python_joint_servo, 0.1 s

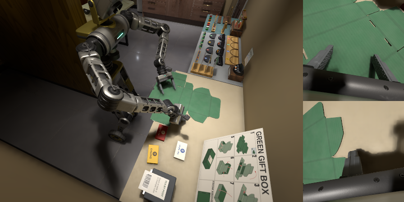R joints 85 45 -116 82 81 -23 53, 591 -217 851, 52 31 -80, -2 -93 -38, 0. L joints 67 35 -107 110 13 -40 68, 444 3 842, 54 -52 -66, -71 -71 -2, 92. Torso joints 434. Base. Camera 524 -701 1574, -18 60 -78, 95 31 2
right.servo_j([1.486, 0.781, -2.027, 1.426, 1.414, -0.410, 0.920])
right.gripper.move(0.000)
left.servo_j([1.177, 0.607, -1.860, 1.926, 0.219, -0.695, 1.186])
left.gripper.move(0.092)
torso.move(0.434)
base.move(0.000, 0.000, 0.000)

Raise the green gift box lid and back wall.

right.servo_j([1.416, 0.754, -1.916, 1.284, 1.782, -0.470, 0.546])
left.servo_j([1.080, 0.618, -1.821, 1.923, 0.029, -0.717, 1.217])
